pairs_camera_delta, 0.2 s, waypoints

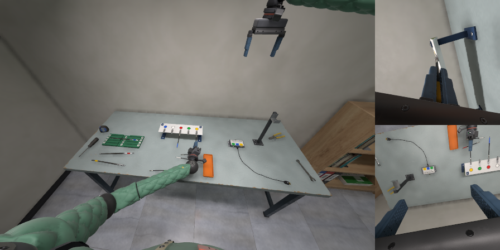R 326 -324 567, 0 75 67, -100 -3 3, 110. L 65 144 979, 18 -63 76, -49 61 62, 5. Camera 880, 0 -74 -67

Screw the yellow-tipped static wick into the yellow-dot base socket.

R: position x=+0 y=+0 z=+0 rotation rx=+0.0 ry=-0.1 rz=+0.0 | L: position x=+0 y=+0 z=+1 rotation rx=+2.9 ry=-18.4 rz=+20.5 grip=-5
